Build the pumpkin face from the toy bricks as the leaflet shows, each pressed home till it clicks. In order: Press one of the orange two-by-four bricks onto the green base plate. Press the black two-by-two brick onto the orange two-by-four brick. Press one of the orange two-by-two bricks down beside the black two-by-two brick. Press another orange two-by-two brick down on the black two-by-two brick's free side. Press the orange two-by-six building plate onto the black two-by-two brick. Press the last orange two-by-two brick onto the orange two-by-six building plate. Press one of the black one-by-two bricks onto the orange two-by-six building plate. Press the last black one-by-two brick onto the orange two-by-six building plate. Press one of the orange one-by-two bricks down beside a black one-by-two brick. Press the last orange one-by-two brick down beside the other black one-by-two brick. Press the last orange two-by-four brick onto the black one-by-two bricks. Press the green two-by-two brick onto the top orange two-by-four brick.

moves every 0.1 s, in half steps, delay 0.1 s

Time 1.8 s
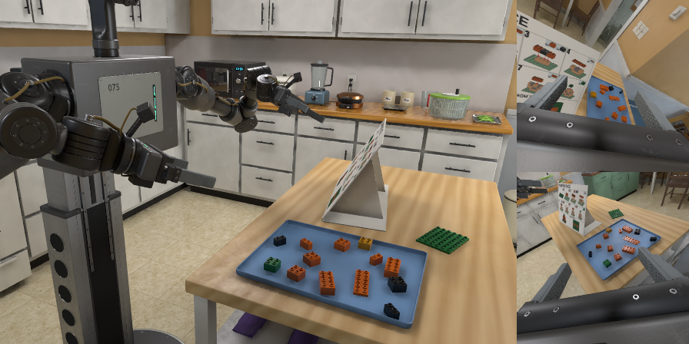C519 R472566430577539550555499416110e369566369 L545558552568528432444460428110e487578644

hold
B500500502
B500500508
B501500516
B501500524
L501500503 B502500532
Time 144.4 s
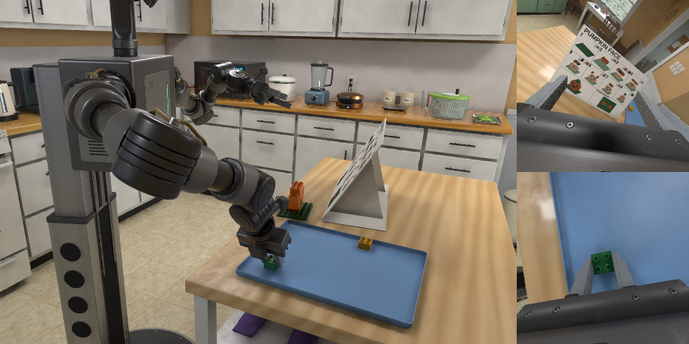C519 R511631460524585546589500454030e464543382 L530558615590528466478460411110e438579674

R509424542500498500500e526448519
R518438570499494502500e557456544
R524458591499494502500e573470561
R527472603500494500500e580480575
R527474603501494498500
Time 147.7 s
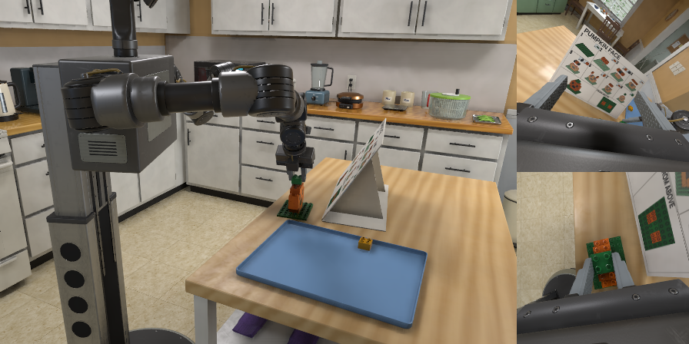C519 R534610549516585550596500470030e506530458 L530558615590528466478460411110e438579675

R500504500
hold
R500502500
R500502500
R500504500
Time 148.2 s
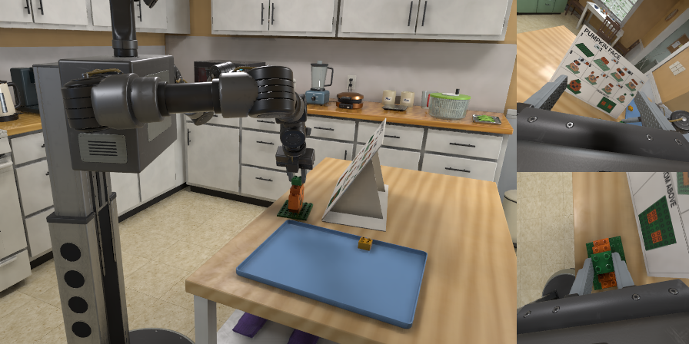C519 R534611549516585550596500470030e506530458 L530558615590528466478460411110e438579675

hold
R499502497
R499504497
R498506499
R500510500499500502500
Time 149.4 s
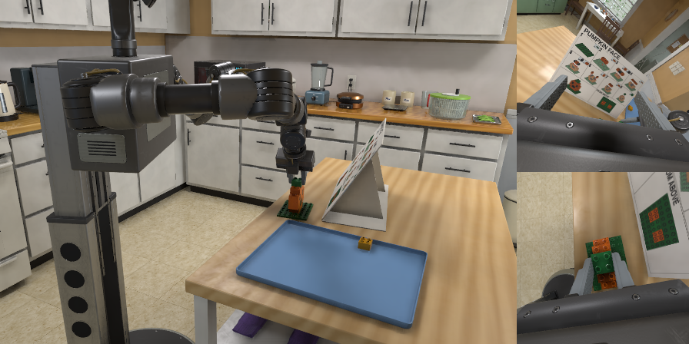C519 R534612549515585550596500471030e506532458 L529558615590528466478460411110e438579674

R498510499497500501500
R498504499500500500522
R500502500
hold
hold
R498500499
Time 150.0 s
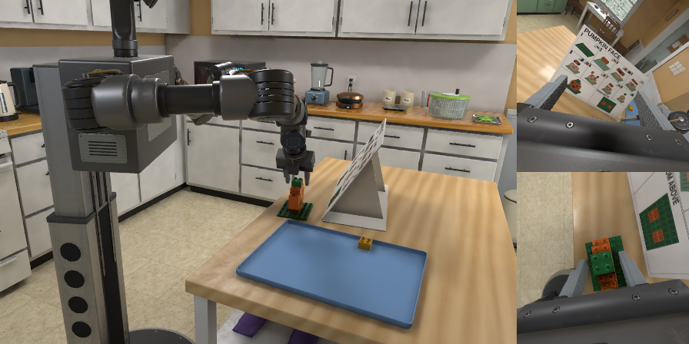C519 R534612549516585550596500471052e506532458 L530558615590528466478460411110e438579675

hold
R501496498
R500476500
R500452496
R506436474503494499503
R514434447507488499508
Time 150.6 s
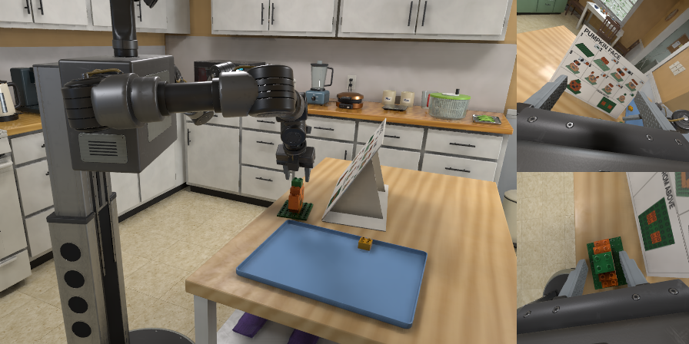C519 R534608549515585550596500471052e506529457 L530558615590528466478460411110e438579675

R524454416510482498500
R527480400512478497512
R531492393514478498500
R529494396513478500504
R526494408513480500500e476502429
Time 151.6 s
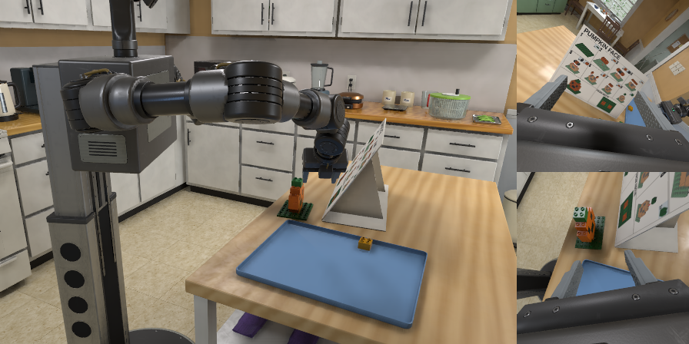C519 R544596510501574567600499500068e497526422 L530558615590528466478460411110e439578675

hold
hold
hold
hold
hold
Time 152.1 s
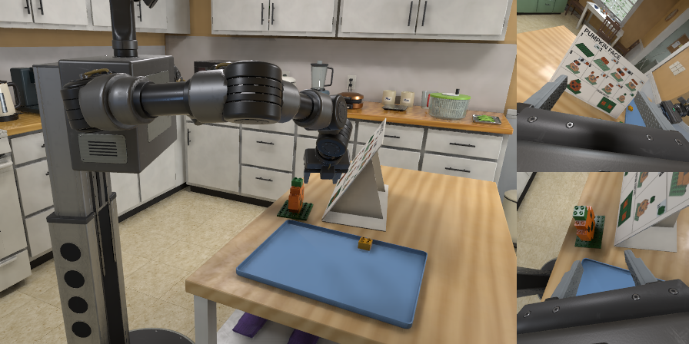C519 R545596509500574567600499500068e497526421 L530558615590528466478460411110e439579675

hold
hold
hold
hold
hold
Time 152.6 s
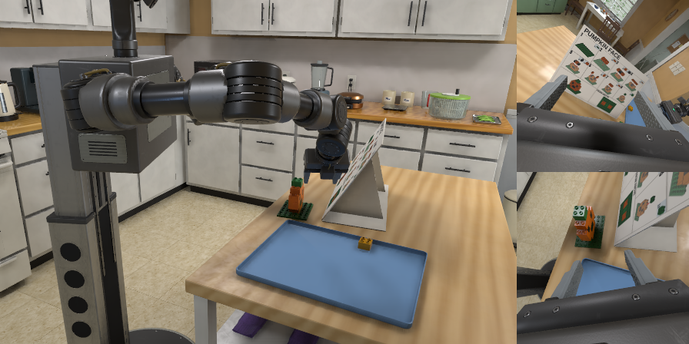C519 R545596509500574567600499500068e497526421 L530558615590528466478460411110e439579675

done
